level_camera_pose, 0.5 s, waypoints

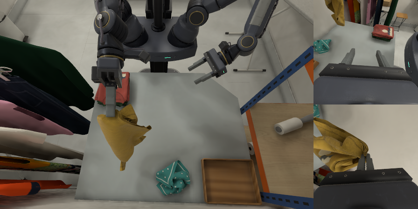R -121 369 152, 2 32 -95, 16 -93 -32, 4. L 153 582 414, -83 49 -26, -27 5 96, 65. Base. Camera 817, -2 91 42, 100 2 0
R470592288502532405516407468004 L538645354417549474473505596065 B500500500

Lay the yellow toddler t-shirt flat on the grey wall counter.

R485575315525564428511424436000 L542643350411523461460501592068
